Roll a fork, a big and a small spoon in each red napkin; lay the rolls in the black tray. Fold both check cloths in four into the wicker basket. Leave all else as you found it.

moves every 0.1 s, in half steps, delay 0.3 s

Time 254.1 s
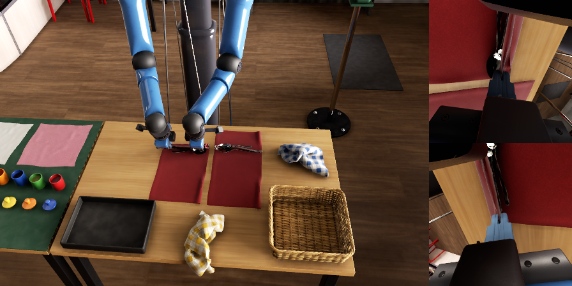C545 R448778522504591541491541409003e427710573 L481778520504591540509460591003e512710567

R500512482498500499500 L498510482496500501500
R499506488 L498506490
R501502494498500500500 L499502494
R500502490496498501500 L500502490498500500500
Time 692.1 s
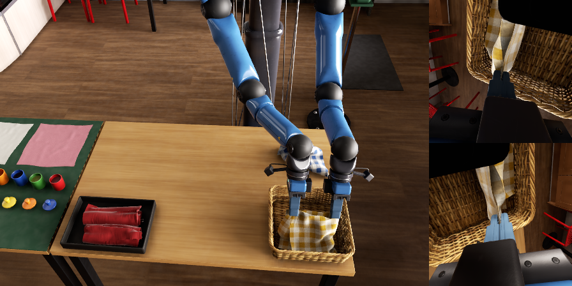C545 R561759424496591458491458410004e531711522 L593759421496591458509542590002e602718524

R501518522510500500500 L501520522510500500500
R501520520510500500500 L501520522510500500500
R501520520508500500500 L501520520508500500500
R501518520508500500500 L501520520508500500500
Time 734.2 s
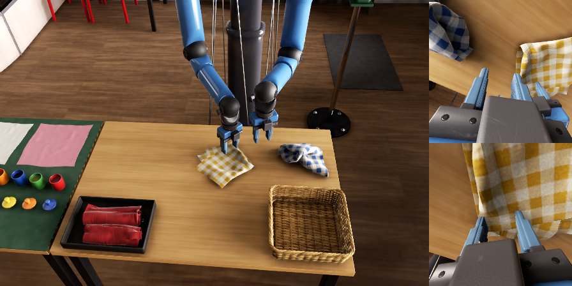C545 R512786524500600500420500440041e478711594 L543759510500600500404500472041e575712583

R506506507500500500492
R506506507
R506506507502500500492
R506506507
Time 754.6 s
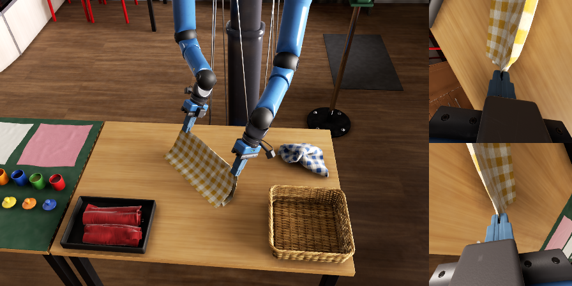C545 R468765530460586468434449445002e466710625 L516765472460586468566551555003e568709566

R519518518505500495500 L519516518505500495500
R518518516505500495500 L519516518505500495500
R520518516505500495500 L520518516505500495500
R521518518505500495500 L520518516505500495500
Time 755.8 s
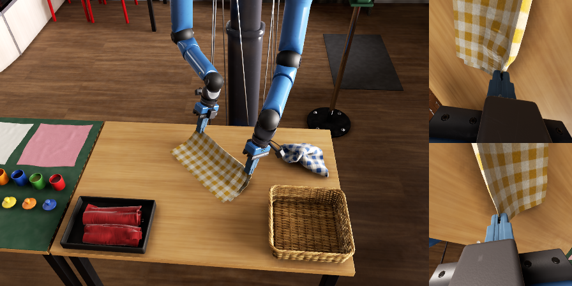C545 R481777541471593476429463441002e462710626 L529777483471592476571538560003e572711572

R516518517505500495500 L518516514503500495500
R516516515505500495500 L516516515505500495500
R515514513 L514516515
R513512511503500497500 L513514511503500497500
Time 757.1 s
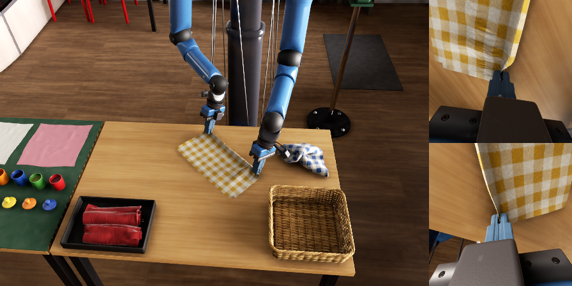C545 R488784547477595481427470439002e461710625 L536784490477595481573530561003e573711575

R500500502500500500516 L500498502500500500516
R502498501
R502496501500500500521 L502498501500500500517
R502490501 L502492501500502500500
R501484504501500498500 L502484501501502498500
R501472504503502497500 L503472503
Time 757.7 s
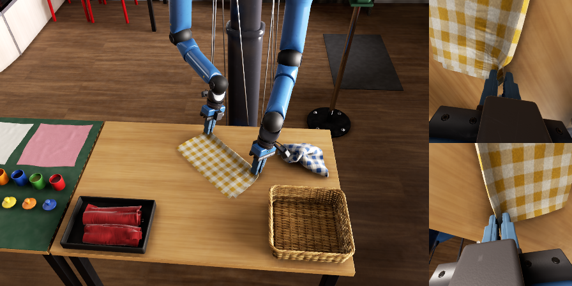C545 R488784547477595481427470439016e461710625 L536784490477595481573530562019e573711575

R502462501503502497504 L503460503501502498505
R502458501503500497500 L503458503503500497500
R502460501503498497500 L502460501505498495500
R501468498503494495500 L500466500505494495500
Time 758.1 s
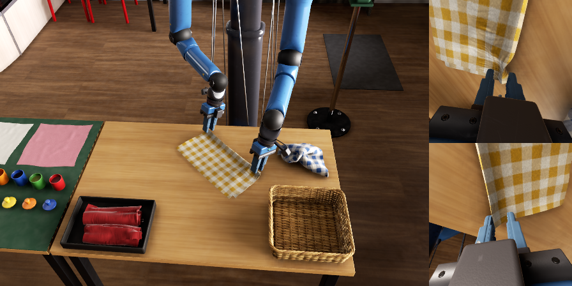C545 R489779548478596483426472439028e460710626 L537779490478596482574528561029e574711576

R502476493505490495503 L500474498505490497503
R503478485505486497500 L498478499505488497500
R502478475505484497500 L498480499505484495500
R502482465505480497500 L497482497505480497500
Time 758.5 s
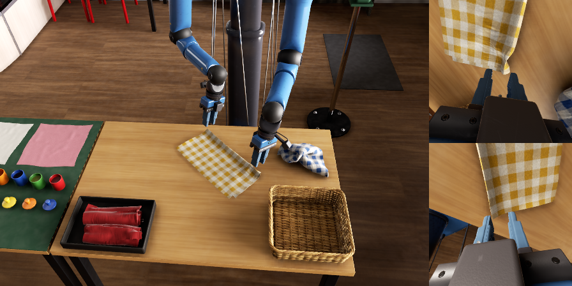C545 R489771548482597484427476436031e461710626 L537771490482597485573524564032e573711575

R503482460503476497503 L497482497503476497503
R501482454503474497500 L497484497503474497500
R500484451503472497500 L497484495505472497500
R504486448505470497500 L497484495505470497500
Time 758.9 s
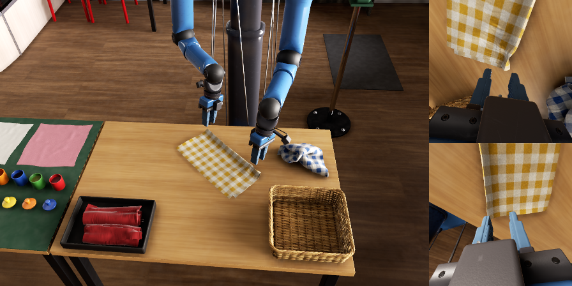C545 R490767542486598486434480427030e464710623 L537767490486598486566520573032e572711573

R503486444506468499504 L495486497505468497503
R502486442504468499500 L495488497506468499500
R505488443504468499500 L497488497504468499500
R507488445503466497500 L500488498503466497500
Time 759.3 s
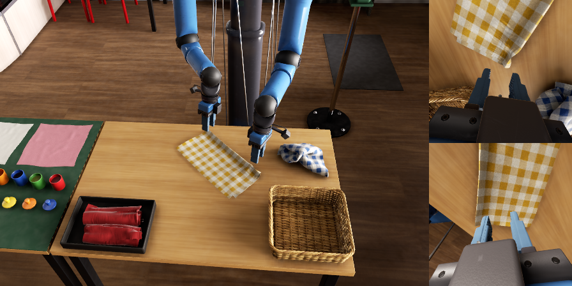C545 R490763530493599487454485412038e470712612 L536763489492599487546515588038e570710570

R506488447503466497500 L498490499504466499500
R507490451504468499500 L498492499504468499500
R508492455502470500504 L500492498504470499504
R512492456502472500500 L500492500504472499500
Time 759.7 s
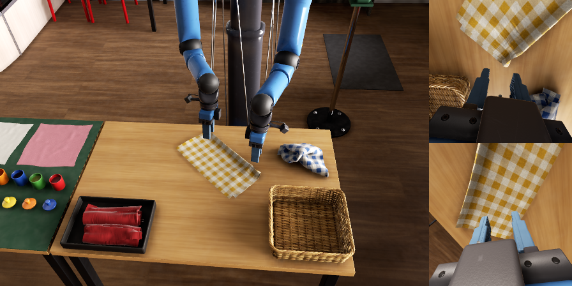C545 R491760517497599489478489403037e473712599 L535760488497599489522512597038e569709568

R514492455502472501505 L500492502504472499505
R516492455502474501500 L502494501504474501500
R518492455504474499500 L504494499504474501507
R520492456504474499500 L504492499502474501500
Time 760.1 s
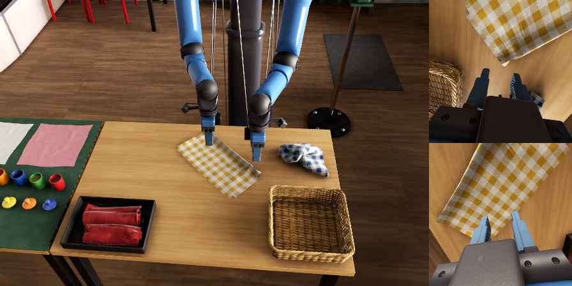C545 R493759507500600491501491400042e476710588 L535759488500600491499509600038e567709566

R522494456502476501503 L504494499502476501500
R524494455500478502500 L504494499504478501500
R526494455502478501500 L504494499504478501503
R528494454502478501500 L504494501502478501500
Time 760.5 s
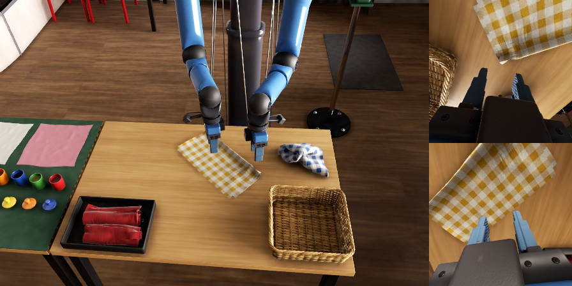C545 R496757498501600494519494402042e478707579 L536757488501600493481507598045e567708565

R530494454502478501503 L506494501502478501500
R532494453502478500500 L506496499502478501500
R532496453502478500500 L506496499502478501503
R532496455502478501500 L508496498502478501500
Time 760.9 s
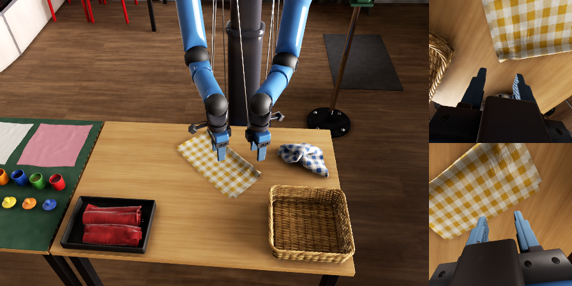C545 R501756487501600496536496407045e482702567 L537756488501600496464504593048e567708563

R534496455500478502503 L508496498502478501500
R533498457500480502500 L506498501502480500500
R528498462502484500500 L506500501502484500500
R522496472500488500500 L504500499502488501500
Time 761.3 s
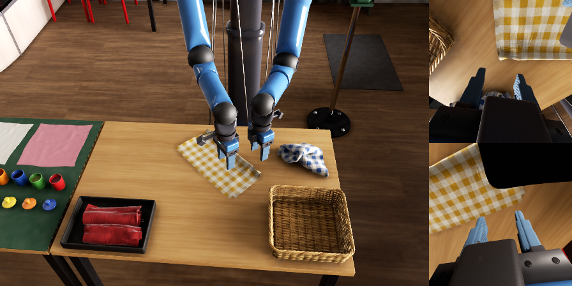C545 R508756477500600499551499414048e486694554 L538755487500600498449501586051e567708562

R514498482500490500500 L502498500502490501500
R506498492
R501498498
L500500502
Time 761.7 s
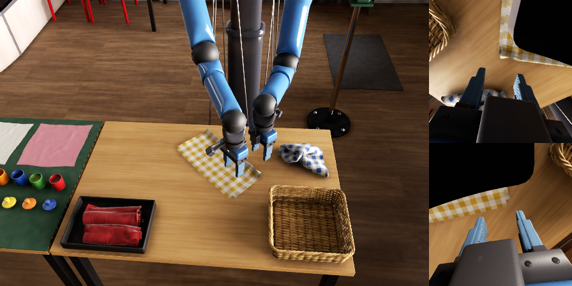C545 R515755468500600500563500422051e492682542 L540755487499600500437499578051e567707561

hold
hold
R500508500e500510500 L500508500e500508502
R500522500e500524500 L500522500e500524502
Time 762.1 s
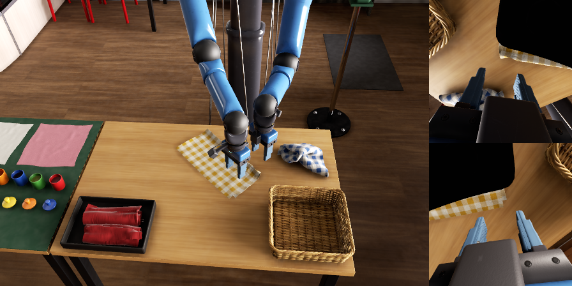C545 R515755467500600500564500423051e492681542 L540755487499600501436499577051e567707561

R500538500e500536500 L500536500e500538502
R500548500e502540500 L500548500e500542502
R500552500e501538498 L500552500e500542502
R500544500e500540500 L500544500e500540502
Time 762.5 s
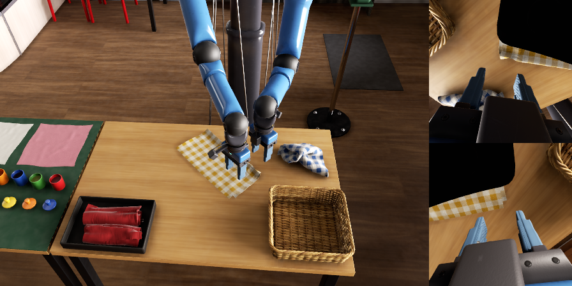C545 R515759467500600500564500423051e492686542 L540759487499600500436499577051e568712561

R500540500e500540500 L500540500e500540502
R500538502e500540500 L500538500e500540502
R500536502e500540500 L500536500e500540502
R500536500e500540500 L500536500e500540502
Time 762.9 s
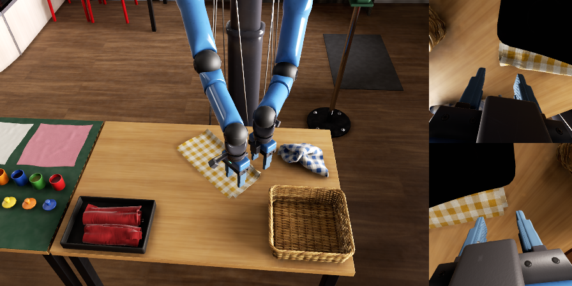C545 R515769467500600500564500423051e492692542 L540769487499600501436499577051e568719561

R500534500e500542502 L500534500e500540500
R500524500e499542504 L500524500e500538500
hold
L499500502
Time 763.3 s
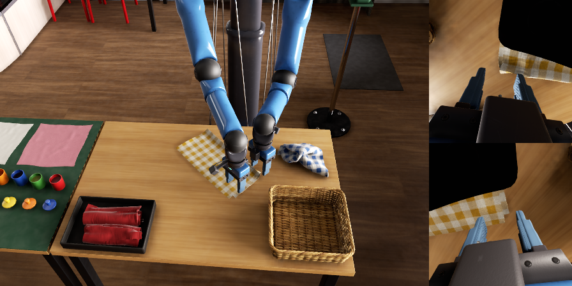C545 R515777467500600500564500423051e492701542 L540777487499600500436499577051e568728561

hold
hold
hold
R495500497500500502500 L495500495
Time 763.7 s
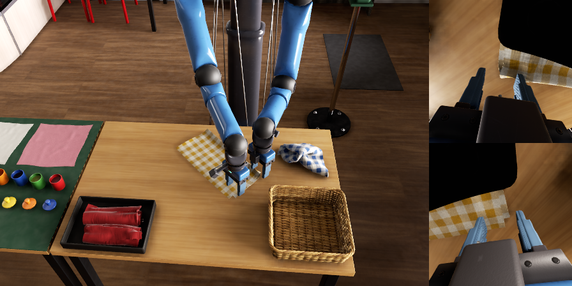C545 R515780467500600500564500423051e492707542 L540780487499600501436499577051e567733561

R492498494503500503500 L490498492502500501495
R489498490505500503500 L486496491505500503500
R489496490505500503497 L486496491505500505493
R490496492503500503497 L488498493
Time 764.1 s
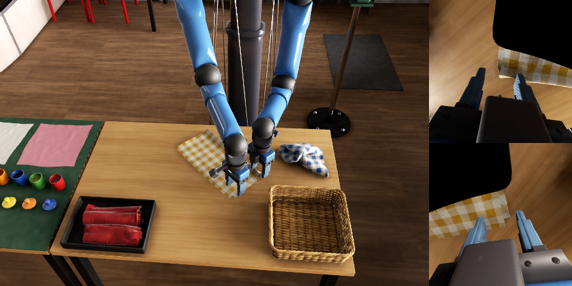C545 R515780467499600501564501423051e492705541 L539780487499600501436499577051e567732560

R493498496500500502497 L492498494
R498498499 L495498497500500502500
hold
hold
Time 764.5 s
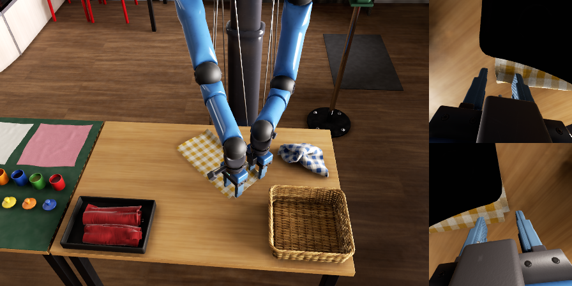C545 R513780465497600504564505423048e492700537 L536780485497600504436495577044e566731557

hold
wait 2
R500504500 L500504500
R500516500e501508496 L500514502e500514500
R500526500e501526498 L500526500e500528500
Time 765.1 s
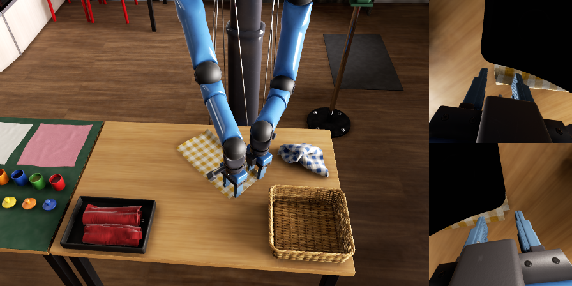C545 R512780465497600503564505423048e492700537 L536780485496600504436494577044e566731557

R500526500e500530500 L500526500e500530498
R500514500e500518500 L500514500e500518498
Re500504500 Le500506498
hold
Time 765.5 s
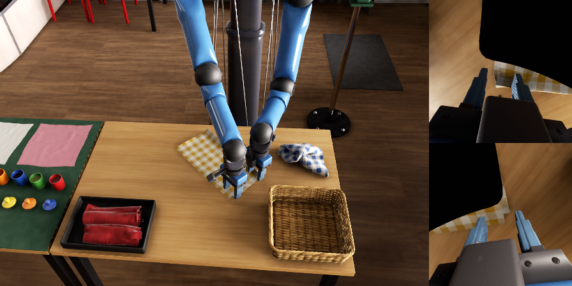C545 R512783465497600504564505423048e492702536 L536783485496600504436494577044e566734557

hold
L500500500
hold
hold
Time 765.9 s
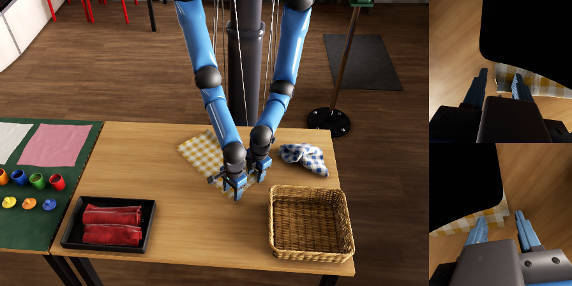C545 R512785465497600504564505423048e492705536 L536785485496600504436494577044e566736557

R500502502 L501502504502498500500
R503506503502498500500 L504508507
R505512505 L504512507
R507512504 L506512507
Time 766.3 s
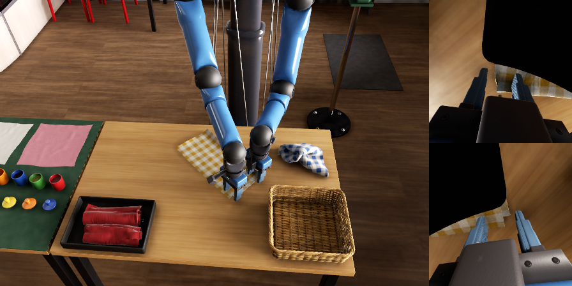C545 R512785465497600503564505423048e492705537 L536785485496600504436494577044e566736557

R505514505 L505512505
R503512503 L503514503
L503514503
R502508501 L503512503
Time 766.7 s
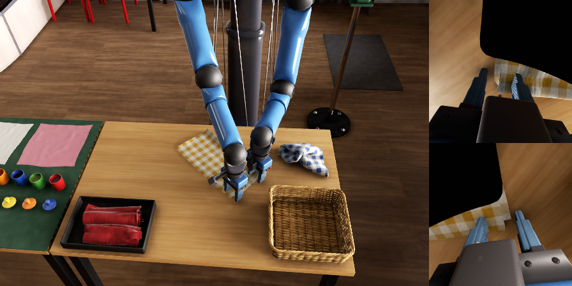C545 R513787466497600504564505424048e493703535 L537787486496600505436494576043e566736558

R502508501502500501500 L503510503
R502508501500500502493 L503510503502500501492
R499508504 L501510504
R498508507502500500485 L498510507502500501485
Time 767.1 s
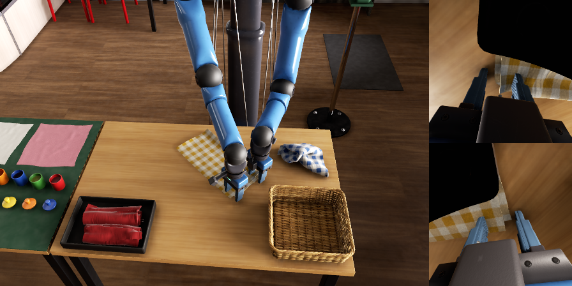C545 R514787466497600504564505423048e493702535 L537788486497600504436495576044e566736558

R494506510 L496508509
R493506514502500501476 L495508512502500500490
R493506512 L497508511502500500500
R494506508500500500492 L496508509502500500492
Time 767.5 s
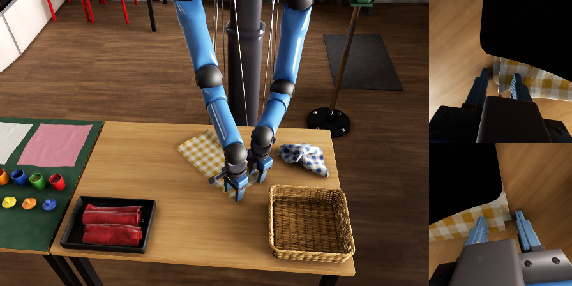C545 R514788466497600503564505423044e493705537 L537788487496600504436494576029e567737559

R492508508 L496508507
R492508508500500500491 L494510508500500500494
R490510509 L494510510
R490510511502500500494 L494508510502500500495
